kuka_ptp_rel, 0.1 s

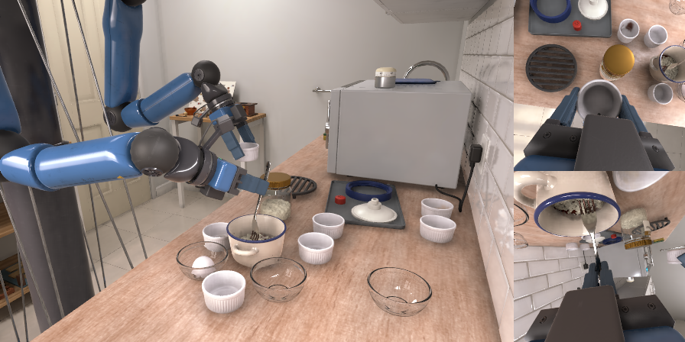R joints -11 2 99 50 -61 122, 546 32 147, 45 77 -46, -87 50 -1, 9. L joints 6 -19 138 3 -88 -5, 405 241 155, 50 0 -86, 0 -100 1, 71. Torso joints 830. Base. Camera 835 -553 391, -43 85 -31, 90 44 -2

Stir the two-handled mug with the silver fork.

R: PTP_REL {A1 -1.82, A2 4.13, A3 -5.32, A4 -0.64, A5 2.03, A6 0.32}
R: GRIP(0.5)
L: PTP_REL {A1 1.01, A2 0.44, A3 -0.61, A4 0.67, A5 -0.02, A6 -0.79}
L: GRIP(61.1)
SET_base({forward -0.8, left -0.1, turn_left 0.04})
